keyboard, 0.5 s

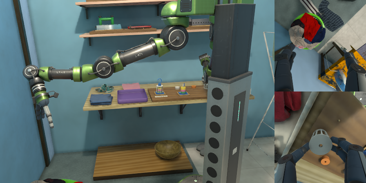R 617 571 1995, 0 100 0, -73 0 -69, 47, tips 0 -32 145, 12 35 147, -12 31 146. L -471 454 1011, 0 100 0, 66 0 -75, 126, tips 0 75 145, 12 -74 147, -12 -74 147. Base. Camera 676, -1 30 95, 100 4 0

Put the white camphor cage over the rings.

R> a97 r43 s39 x15
